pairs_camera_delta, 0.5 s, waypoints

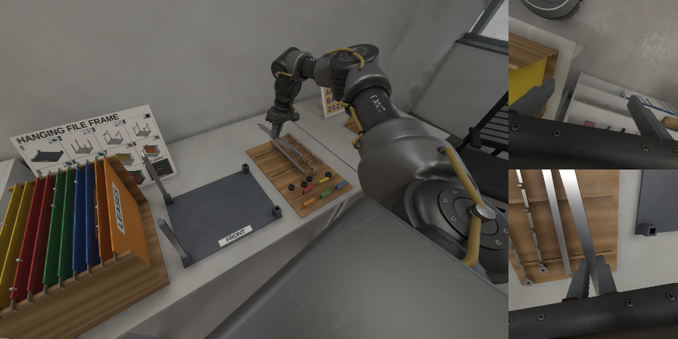R 89 -145 831, -14 72 68, -76 36 -54, 13. L -569 283 201, 0 68 73, -79 45 -42, 110. Base. Head -38 47. Camera 642, 0 -68 -73

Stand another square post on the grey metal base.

R: position x=-45 y=-3 z=-49 rotation rx=-4.2 ry=-39.3 rz=+0.7 grip=-13 | L: position x=+0 y=-1 z=+0
